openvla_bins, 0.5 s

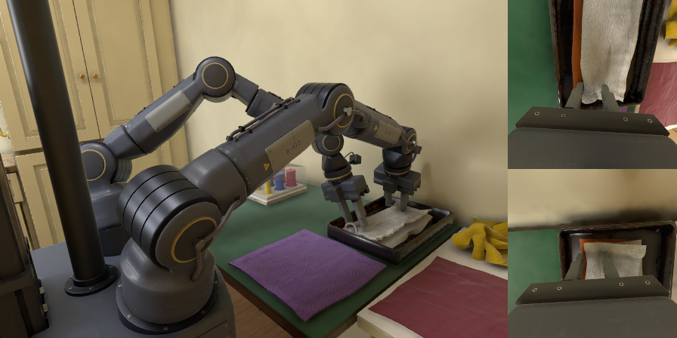R 414 102 912, 23 80 55, 66 29 -70, 34. L 265 138 810, 37 92 12, 53 -10 -84, 34. Base. Camera 412, -7 -96 -27

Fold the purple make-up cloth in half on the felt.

119 102 126 128 128 128 78 119 102 125 128 128 128 80 128 128 128
